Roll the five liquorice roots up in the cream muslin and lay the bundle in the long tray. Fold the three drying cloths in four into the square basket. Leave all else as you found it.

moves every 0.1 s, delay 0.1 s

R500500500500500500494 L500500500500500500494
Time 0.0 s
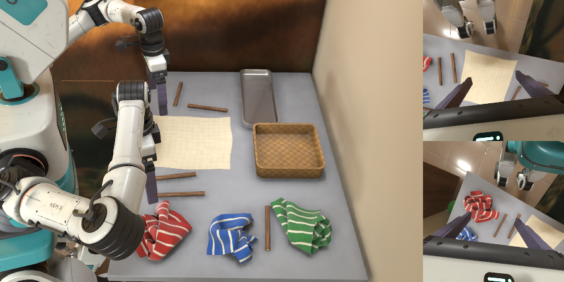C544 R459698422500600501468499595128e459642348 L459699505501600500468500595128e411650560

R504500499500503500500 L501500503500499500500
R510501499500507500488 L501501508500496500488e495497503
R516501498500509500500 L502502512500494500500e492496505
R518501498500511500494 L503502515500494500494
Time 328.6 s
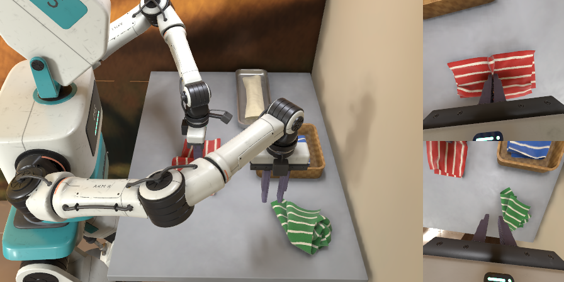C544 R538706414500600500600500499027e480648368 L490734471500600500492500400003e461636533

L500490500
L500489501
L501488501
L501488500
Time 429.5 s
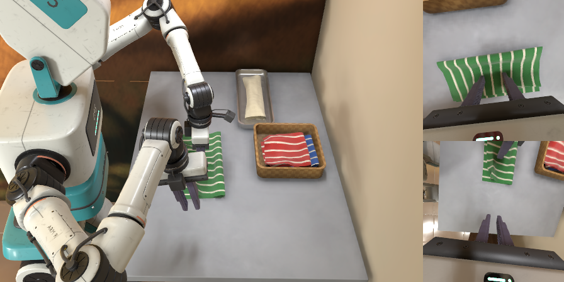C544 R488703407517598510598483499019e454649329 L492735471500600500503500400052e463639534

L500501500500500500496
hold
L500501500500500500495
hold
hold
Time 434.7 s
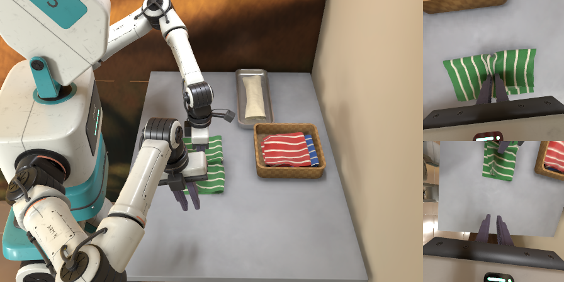C544 R488703407517598510598483499019e454649329 L492735471500600500502500400010e463639534

L500496500500500500516
L500496501
hold
L500499503
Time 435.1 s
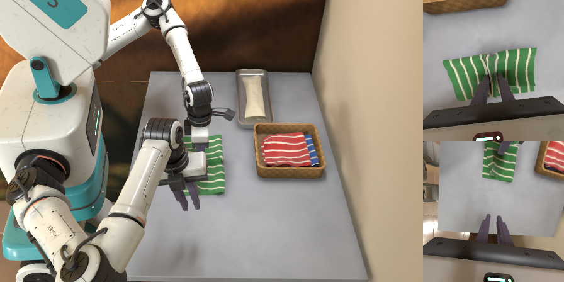C544 R488703407517598510598483499019e454649329 L492734471500600500502500400026e462639534

L500500504
L500502503
L500504501
L500504500
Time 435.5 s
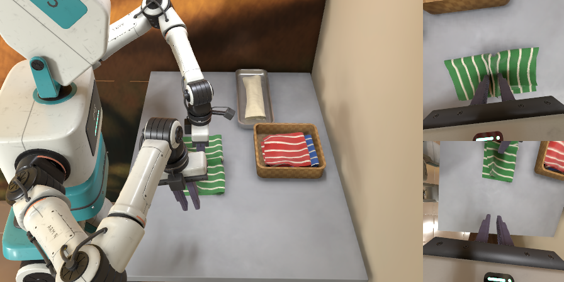C544 R488703407517598510598483499019e454649329 L492735473500600500502500400026e462639535

L500503500
hold
L500501500500500500495
hold
hold
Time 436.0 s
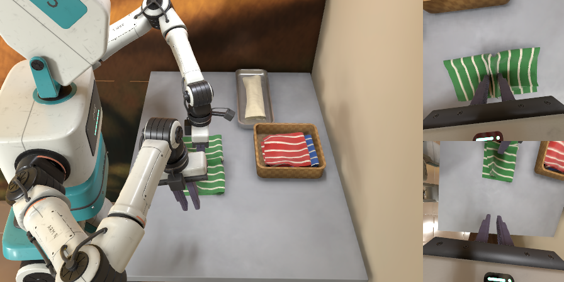C544 R488703407517598510598483499019e454649329 L492735473500600500502500400026e462639535

hold
L500501500500500500496
hold
L500501500500500501495
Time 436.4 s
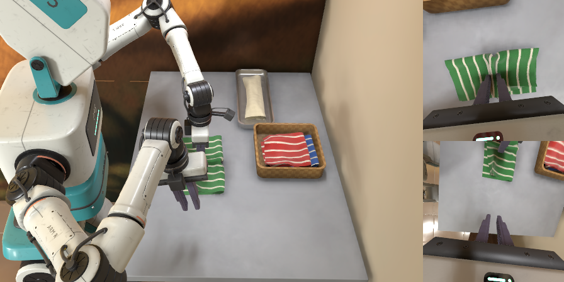C544 R488703407517598510598483499019e454649329 L492735473500600500502500400018e462639535

hold
L500501500500500500500
hold
L500501500500500500496
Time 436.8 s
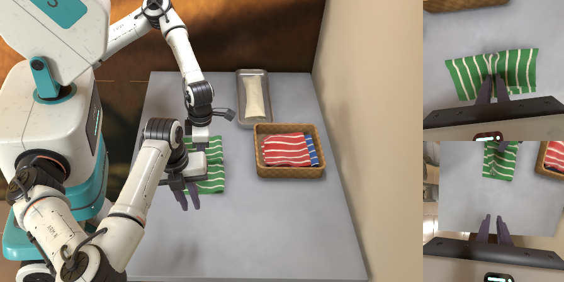C544 R488703407517598510598483499019e454649329 L492735473500600500502500400013e462639535

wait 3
L500501500500500500496
hold
L500501500500500500490
hold
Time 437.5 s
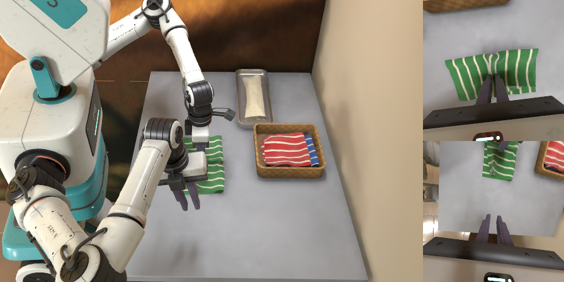C544 R488703407517598510598483499019e454649329 L492735473500600500503500400010e462639535

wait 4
L500501500500500500516
L500500500500500500534
hold
hold
hold
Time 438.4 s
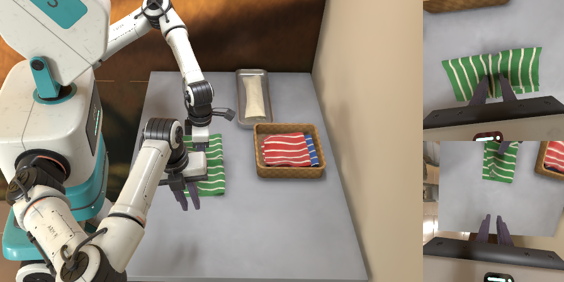C544 R488704407517598510598483499019e454649329 L492735473500600500502500400044e462639535

L500500500500500500510
L500499500
L500498500
L500495500
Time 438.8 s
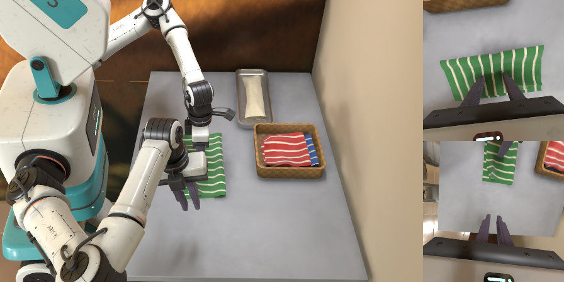C544 R488703407517598510598483499019e454649329 L492735473500600500502500400054e462639535

L500492500
hold
L500498500
hold
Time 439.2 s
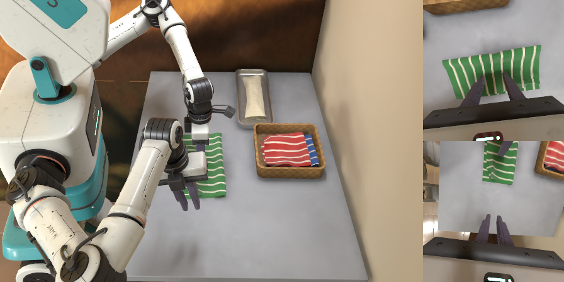C544 R488703407517598510598483499019e454649329 L492733473500600500503500400054e462638536

hold
L500503501
L500506502
L500507501
L500505500
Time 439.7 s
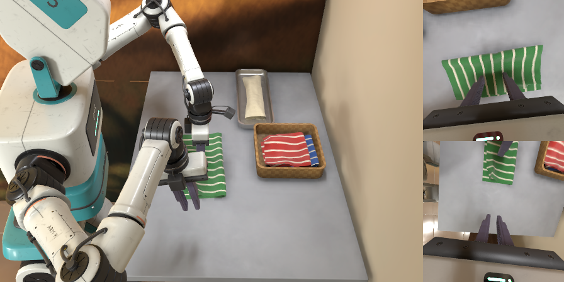C544 R488703407517598510598483499019e454649329 L492734473500600500502500400054e462639536

L500503500
L500502500
hold
L500501500500500500495
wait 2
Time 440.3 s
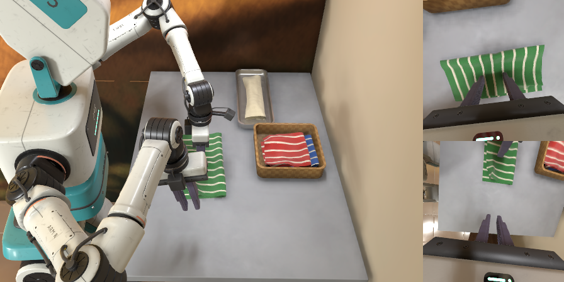C544 R488703407517598510598483499019e454649329 L492735473500600500502500400054e462639536

hold
hold
hold
L500501501500500500496
Le500497497
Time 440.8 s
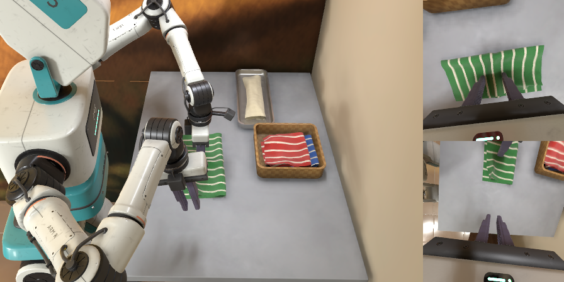C544 R488703407517598510598483499019e454649329 L492735473500600500502500400049e462639536

hold
L500501500
L500501500500500500496
hold
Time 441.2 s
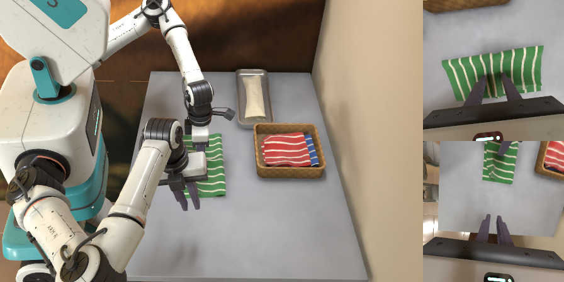C544 R488703406517598510598483499019e454649329 L492735473500600500502500400041e462639536

L500501500500500500496
hold
L500501500500500500496
hold
